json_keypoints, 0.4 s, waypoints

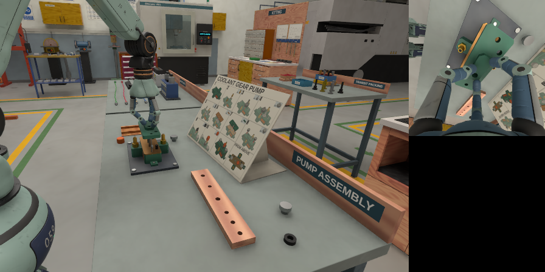R 341 268 136, 0 0 -100, 100 1 0, 36, tips 0 -9 145, 31 17 147, -29 17 147. Base. Camera 263 -536 409, 32 87 -38, 94 -33 2
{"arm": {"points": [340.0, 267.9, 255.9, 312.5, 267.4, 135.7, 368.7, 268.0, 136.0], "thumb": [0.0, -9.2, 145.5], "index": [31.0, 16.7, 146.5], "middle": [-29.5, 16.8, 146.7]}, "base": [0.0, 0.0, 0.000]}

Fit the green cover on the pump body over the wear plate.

{"arm": {"points": [339.4, 267.6, 248.8, 319.8, 267.3, 128.6, 361.7, 267.5, 129.1], "thumb": [0.0, 5.5, 136.7], "index": [7.9, 4.6, 136.5], "middle": [-6.6, 4.3, 136.6]}, "base": [-0.2, 0.0, 0.000]}
